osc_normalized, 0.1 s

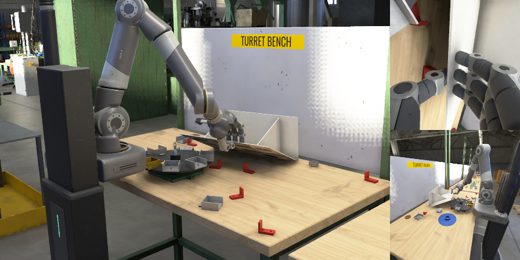R 498 -185 989, 71 19 -67, 65 18 74, 0, tips 0 -16 174, 30 8 178, 0 7 177, -30 7 177. Base. Camera -743 -1428 1450, 63 74 -23, 76 -65 -3

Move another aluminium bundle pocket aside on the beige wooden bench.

[0.002, 0.012, 0.031, -0.007, 0.013, -0.005, 1.00, 0.000, 0.000, 0.000, 0.000, 0.000, 0.000, 0.000, 0.000, 0.000, 0.000, 0.000, 0.000, 0.000, 0.000, 0.000]
